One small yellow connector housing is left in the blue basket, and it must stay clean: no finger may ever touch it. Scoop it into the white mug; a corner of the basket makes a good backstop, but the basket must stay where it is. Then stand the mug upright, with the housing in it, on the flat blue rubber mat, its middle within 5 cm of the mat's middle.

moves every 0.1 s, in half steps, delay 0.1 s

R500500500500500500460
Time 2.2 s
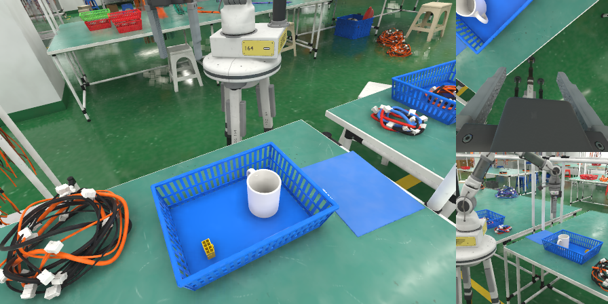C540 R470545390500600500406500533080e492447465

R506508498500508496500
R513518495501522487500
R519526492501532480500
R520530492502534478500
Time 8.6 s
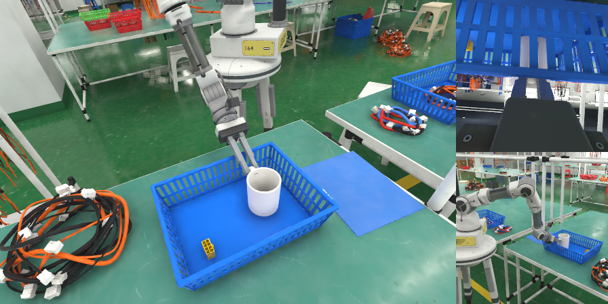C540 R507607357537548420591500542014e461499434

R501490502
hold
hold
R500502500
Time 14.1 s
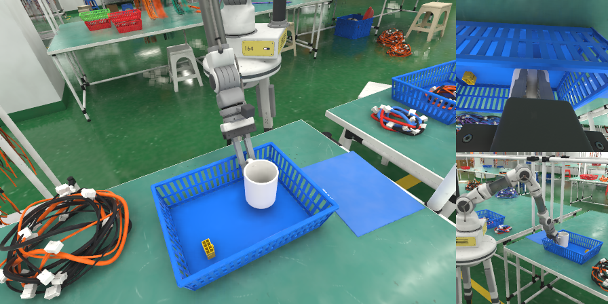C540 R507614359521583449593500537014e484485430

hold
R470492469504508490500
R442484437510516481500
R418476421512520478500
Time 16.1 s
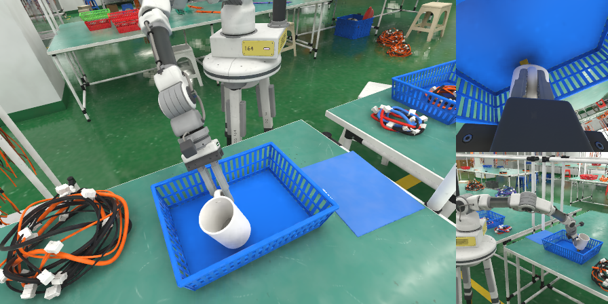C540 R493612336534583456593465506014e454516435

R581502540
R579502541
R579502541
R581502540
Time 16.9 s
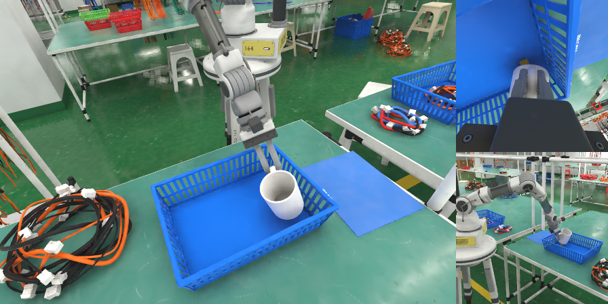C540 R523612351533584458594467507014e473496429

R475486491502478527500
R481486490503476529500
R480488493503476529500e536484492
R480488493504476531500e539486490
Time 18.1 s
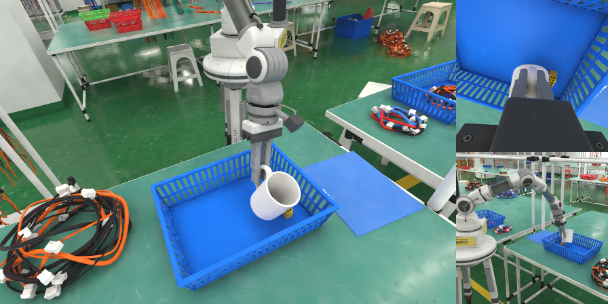C540 R510605346490596475582522553014e491492425

R487486490503478529500
R493490492503486518500
R498494496500494506500
hold
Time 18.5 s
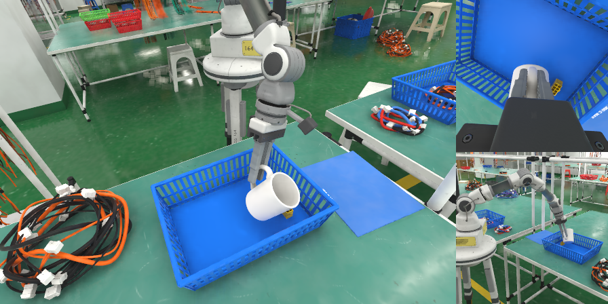C540 R508603344476594476568534565014e497493424

R500498500
R500498500501498502500
R494498496503490512500
R492496490503482523500
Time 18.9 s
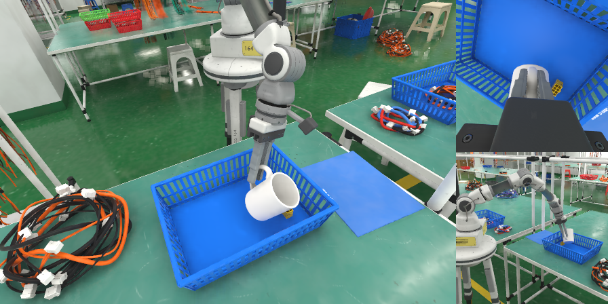C540 R507603344475594476567534566014e497493424

R488494487503476529500
R491492489506476530500
R491492489506476530500
R493494488506476530500
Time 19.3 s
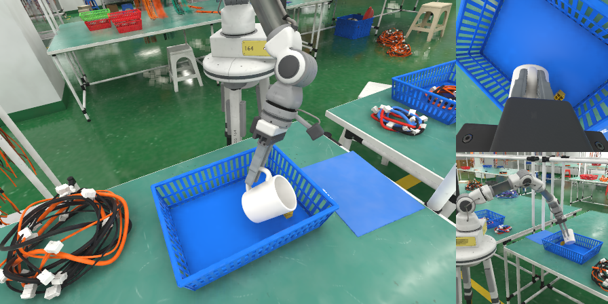C540 R505602342462589474549543576014e503495423

R492494486506476530500
R494494485506474530500
R495494487506474530500
R495494489504476531500
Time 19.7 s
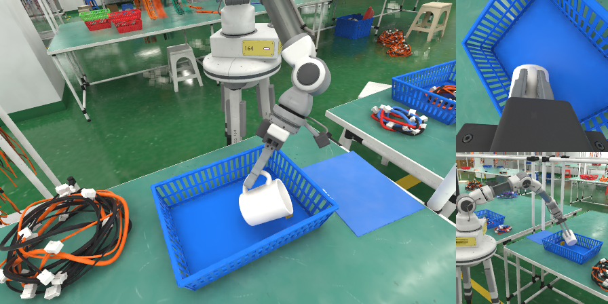C540 R504601339448580470524547585014e510499422

R499496487504476531500
R500498489506476530500
R504500490506476530500
R507500491506476530500
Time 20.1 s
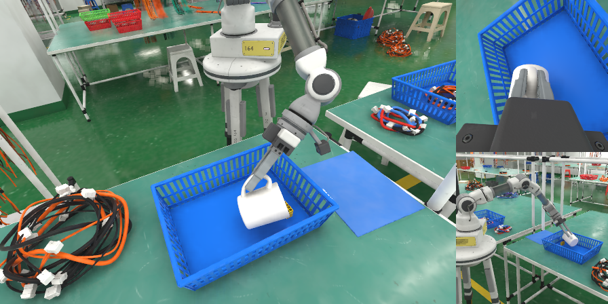C540 R503600337437568463498546589014e517503421

R510504492507474532500
R510504492506474530500
R510504494506476530500
R510504494505478528500
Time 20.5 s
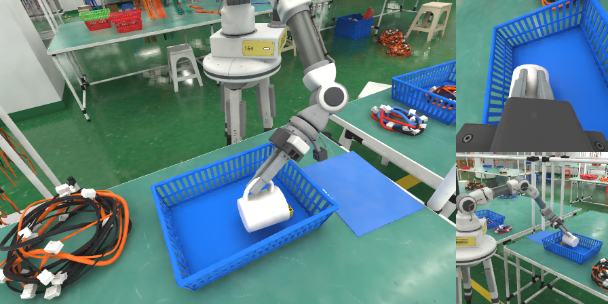C540 R505601335431555454472538588014e524507421

R510506498501486523500
R510508503498494516500
R508506503497500510500
R505506502
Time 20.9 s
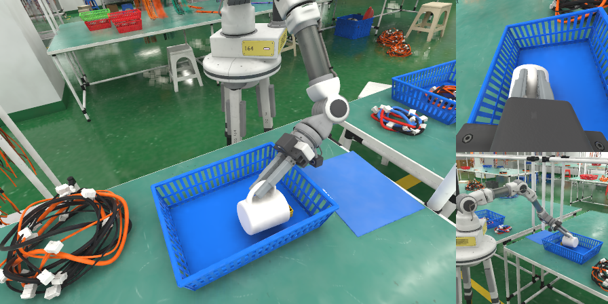C540 R507603334428544447457531585014e530512422

R500504500498500501500
R500500500
hold
hold
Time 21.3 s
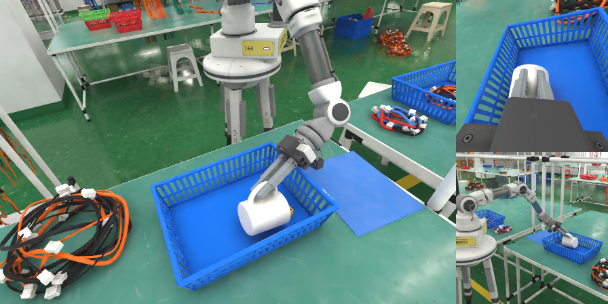C540 R507604334427542447456531585014e531514422

R500500500
R500502500
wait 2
R512500508
R525496514500500500500
R532496515
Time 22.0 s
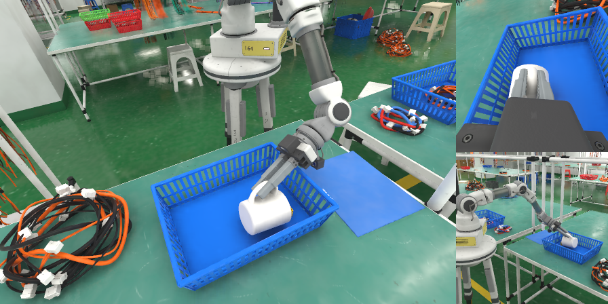C540 R509604335427542447456531584014e531514422

R529496514
R529496514
R531496511
R525494498498500505500
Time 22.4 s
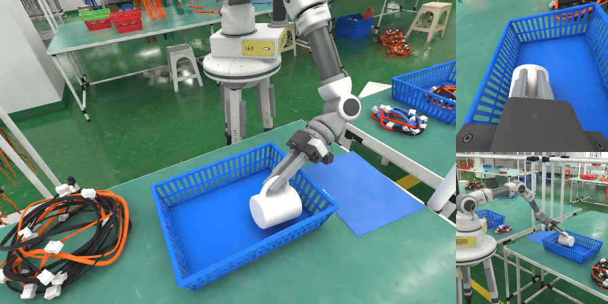C540 R515603338427543447456531585014e535513423

R519494484496500510500
R511496485495500509500
hold
hold
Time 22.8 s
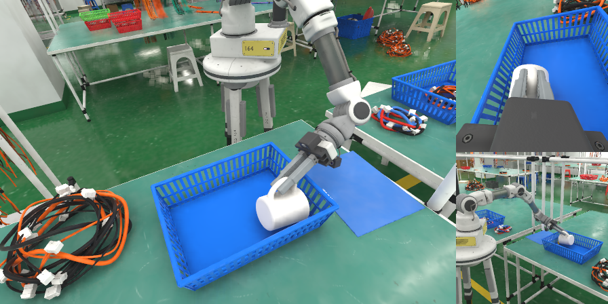C540 R519603336425538446455530584014e538518424

hold
R503498501
R506500504
R506500510501500497500
R500502515502500495500
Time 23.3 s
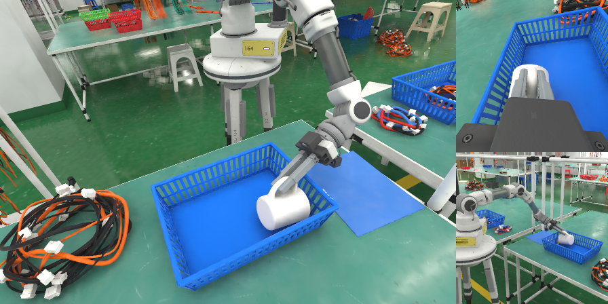C540 R519603337425538446455531584014e538518424

R491502515504500490500
R486508512508500482500
R483510511510502481500e473462498
R486508512508502482500
